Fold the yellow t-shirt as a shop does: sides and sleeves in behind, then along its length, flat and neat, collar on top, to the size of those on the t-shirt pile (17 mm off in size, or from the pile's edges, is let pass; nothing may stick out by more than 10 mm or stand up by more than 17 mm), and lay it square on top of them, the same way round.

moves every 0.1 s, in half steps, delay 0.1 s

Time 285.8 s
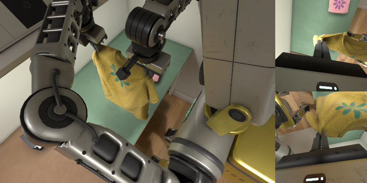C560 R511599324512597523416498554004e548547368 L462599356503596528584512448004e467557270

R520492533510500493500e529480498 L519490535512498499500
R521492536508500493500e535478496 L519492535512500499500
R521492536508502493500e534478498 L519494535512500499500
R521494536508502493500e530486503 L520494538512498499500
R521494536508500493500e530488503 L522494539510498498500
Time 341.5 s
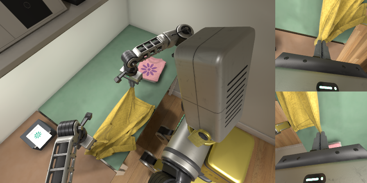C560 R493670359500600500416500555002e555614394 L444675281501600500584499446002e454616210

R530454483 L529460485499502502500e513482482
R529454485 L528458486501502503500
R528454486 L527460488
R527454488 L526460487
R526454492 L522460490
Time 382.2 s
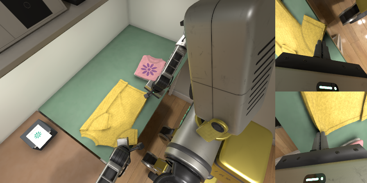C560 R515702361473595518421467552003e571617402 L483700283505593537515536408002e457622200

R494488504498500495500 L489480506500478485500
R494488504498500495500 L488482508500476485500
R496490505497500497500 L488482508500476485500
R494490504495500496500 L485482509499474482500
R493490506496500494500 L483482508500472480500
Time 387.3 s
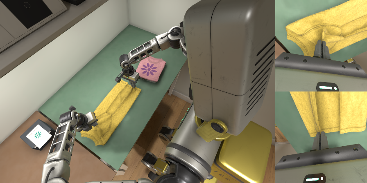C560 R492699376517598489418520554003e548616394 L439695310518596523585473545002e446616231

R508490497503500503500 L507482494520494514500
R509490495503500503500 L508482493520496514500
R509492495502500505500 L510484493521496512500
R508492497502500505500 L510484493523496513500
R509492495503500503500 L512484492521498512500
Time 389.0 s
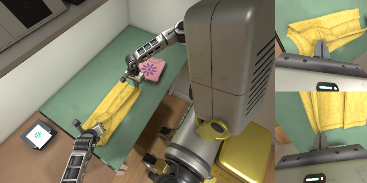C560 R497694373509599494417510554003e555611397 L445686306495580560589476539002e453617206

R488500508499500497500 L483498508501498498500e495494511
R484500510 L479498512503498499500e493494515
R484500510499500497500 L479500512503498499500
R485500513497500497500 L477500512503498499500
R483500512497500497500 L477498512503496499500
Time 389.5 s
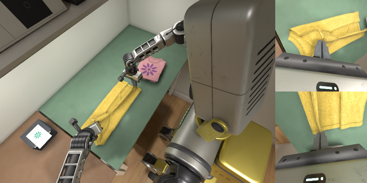C560 R493694375511599493417513554003e552612395 L441686309495579561588475540002e452616209

R483502512497500497500 L477502512503496497500
R484504510 L477504512
R486504511499500497500 L480504511503498499500
R487504509499500497500 L483504508
L489502504
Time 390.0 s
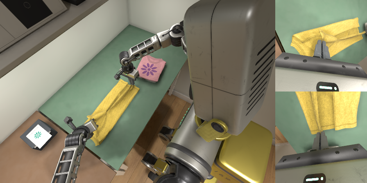C560 R490695378513599491417516554003e549614394 L435686312495578563587472542002e451617211

R499502502
hold
hold
R500500500
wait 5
R501504498 L502506501
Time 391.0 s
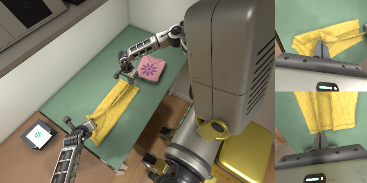C560 R489695379514599491418517554003e548615393 L434687312494577563586472542002e451617212

R503506497 L503512499499500497500
R506508496 L503514497495500496500
R505508498 L505514498495502498500
R504510495 L505516498492502498500
R504510495 L506518496493500497500
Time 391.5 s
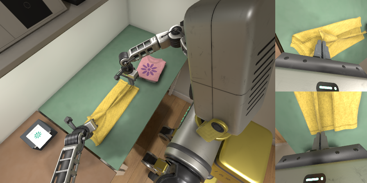C560 R490697378514599491418517554003e548616393 L435690312497580560586472542002e450618214

R504510495 L506516496493500497500
R505510498 L506516496491502496500
R505510498 L505516498491502496500
R504508495 L508516497491502496500
R504508495 L508516497491502496500
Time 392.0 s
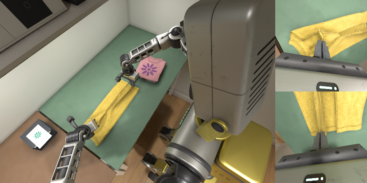C560 R491700377514599491418517554003e548617394 L437694311500584554586472543002e449618217

R504508495 L506514496492502494500
R503508497 L506514496492502494500
R503508497 L505510498491502496500e496494514
L504506500e497494512
Le499494502
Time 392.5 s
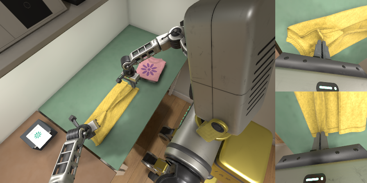C560 R492702376514599491418517554003e549617394 L438698311505588547585472544002e448618220

hold
hold
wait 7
R500492500 L498488499502500501500
R500484500 L498474499505502502500
R502480501 L501466498506502505500
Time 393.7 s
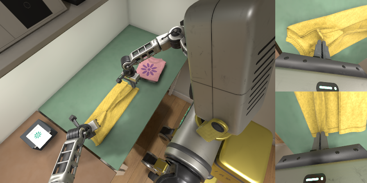C560 R492701376514599491418517554003e549616394 L438696310504587548586472543002e448617219

R503480499501500503500 L503464497506500505500
R501480498 L503464497505500502500
R503482499503500503500 L503466497505502502500
R505484498503500503500 L507468494
R506482496503500503500 L515468491
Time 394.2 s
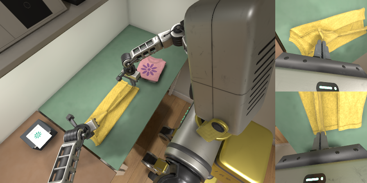C560 R492696376512599493417514554003e552613395 L439687309502585553587472541002e450614213

R510482493502500505500e513480506 L521468488503502499500
R515484491504500506500 L526470486503504499500
R518488490504500506500 L530476483502504501500
R518494490504500506500 L535482481499504502500
R518496490504500506500 L536490479499506502500
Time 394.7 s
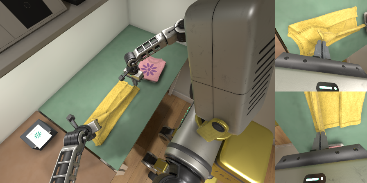C560 R496692374506600496417508555003e556609397 L446679306503584554588472538002e453612206

R520498489504500506500 L533494480497508501500
R521500488504500506500 L535498481496508498500
R521502488504500506500 L535500481495508498500
R521502488504500506500 L533502480495510496500
R521504488504500506500 L531504481495510496500
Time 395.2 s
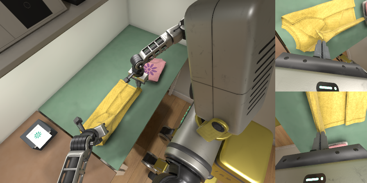C560 R501691371500600500416501555003e562608399 L455678300507585551591473533002e455612202

R520508489504500506500 L530508483495508496500
R518512489504500506500 L527514484495508496500
R518514489505500504500 L524516487495508496500
R516514490505500504500 L521516488495506496500
R509508495 L514510493
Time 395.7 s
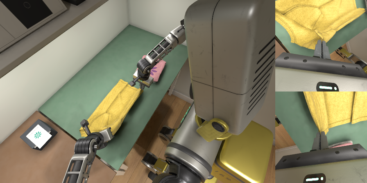C560 R506694368496600503416495555003e565608400 L462680296514587548592471527002e456613200

hold
R500500500 L500500500
hold
hold
hold
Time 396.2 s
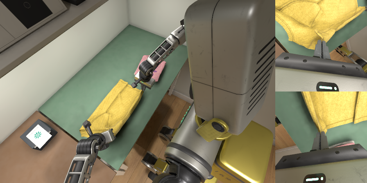C560 R507695367494600504417493555003e565609400 L464682295515587546592470526002e456614200

hold
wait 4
R494496504498500499500e502500501 L491496505502498501500e498492504
R488494508497500497500e491492496 L482492510503494503500
R485492509496502494500 L476492513505492504500
R485492509495500491500 L474494514505492504500
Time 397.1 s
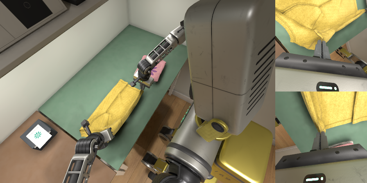C560 R505694369497600502417496555003e564608400 L460680297512587549591471529002e456613201

R484494510495500491500 L473494516506490505500
R482498510494500493500 L472498518506490505500
R481498509494500493500 L470502517506492505500
R482500511495500491500 L468506516506492505500
R482502510495500491500 L470508517509492504500
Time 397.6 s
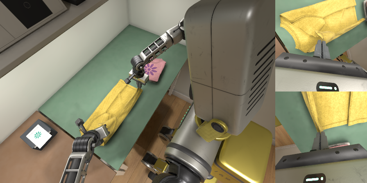C560 R500693371505600497417506555003e559609398 L453680302504584554590473535002e455614203

R481502509494500493500 L471512515509492504500
R482504510496500494500 L474514514507494503500e495500511
R485506509496500494500 L474514514507494503500
R486508507496500494500 L475514515507494503500
R486508507496500494500 L477516512505494502500
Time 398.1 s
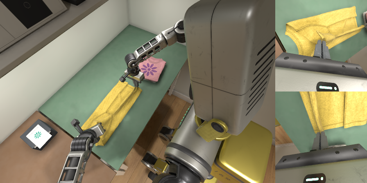C560 R496694374511599493417513555003e555610397 L446683305499580560589473538002e454614205

R488508508496500494500 L480516511505496502500
R490508507 L482516510504496502500
R494506504 L489510504502498501500
R497502501500500500500
R500500500 L500500500
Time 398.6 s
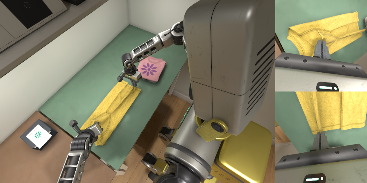C560 R494696375514599491418517554003e551613395 L442687308496578563588473540002e453616207

hold
hold
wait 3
R499502502 L500504500
R497506501 L501510498498500499500
R496510500 L503514499496500498500
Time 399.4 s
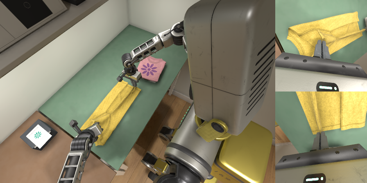C560 R494696375514599491418517554003e551613395 L442688308496578562588473540002e452617208

R495510502 L503514497495500498500
R497508503 L503514497495500498500
R497508503 L503516497493500497500
R497510501 L503516499493500497500
R497510501 L503516499493500497500
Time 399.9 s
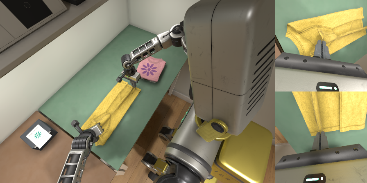C560 R493698376514599491418517554003e550615394 L443692307498581558587473541002e452617209

R497510503 L503516497491500496500
R497510503 L503516497492500494500
R496508500 L503514499492500494500
R496508500 L503514499492500494500
R497508501 L503512499491502496500
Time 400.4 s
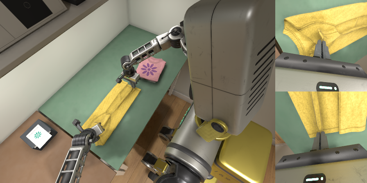C560 R491701376514599491418517554003e548617393 L444696307502586551586472543002e450618214

R499506502 L503510499491502496500
R500504500 L502506501
L500502500498500499500
hold
hold
hold
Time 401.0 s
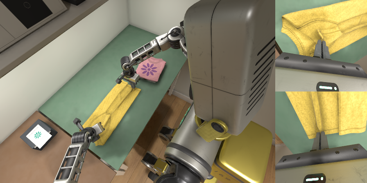C560 R491702376514599491418517554003e548617393 L444698306505588547586472543002e449618216

R499500502 L496502505496500498500
R497500501501500503500 L490504507490500498500
R497502501502500505500 L487504509486500498500
R499502502504500506500 L487504509486500498500
R499502502505500504500 L487504509486500498500e491490540
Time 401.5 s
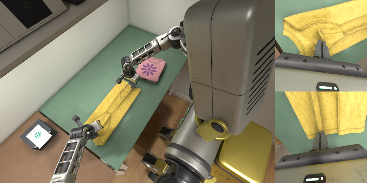C560 R491703376511599493417513555003e549617394 L442699308506592540585474546002e448617222

R497502501505500504500 L487506509485502500500
R497504501504500506500 L486506511483502499500
R499504502502500505500 L486506511481502498500
R499502502503500503500 L487506509483504499500
R499502502503500503500 L489508510483504499500
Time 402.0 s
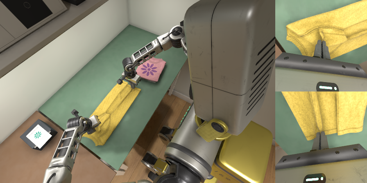C560 R491703377507600496417508555003e550616394 L438700311508597525586480547002e446616233

R498502499503500503500 L490508508483504499500
R497502501503500503500 L492506507485504500500
R499502502501500503500 L496504505
R500500500
hold
